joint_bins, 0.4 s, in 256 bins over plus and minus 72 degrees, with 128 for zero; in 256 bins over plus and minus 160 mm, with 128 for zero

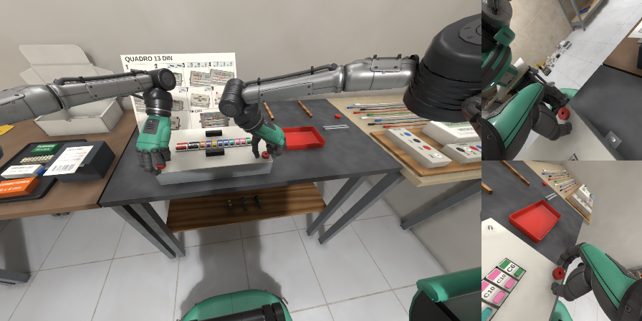R joints 117 26 -115 96 88 -105 153, 496 -156 78, 1 0 -100, 5 -100 0, 38, tips 15 20 124, 24 74 125, 6 73 125, -10 40 66, -21 39 59. L joints 105 23 -105 65 117 -115 -154, 498 165 78, 0 0 -100, 96 -30 0, 38, tips 14 -20 124, 23 -73 125, 6 -73 125, -10 -40 66, -22 -39 59. Torso joints 234. Base. Head -9 38. Camera 144 -14 426, 69 -12 -72, -15 -99 2

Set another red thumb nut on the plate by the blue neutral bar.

138 140 123 135 124 132 111 107 128 128 128 128 129 128 128 129 128 128 128 128 128 128 128 132 120 126 114 148 132 154 106 129 129 128 128 128 128 128 127 128 128 128 128 128 128 128 128 128 128 128 128 128
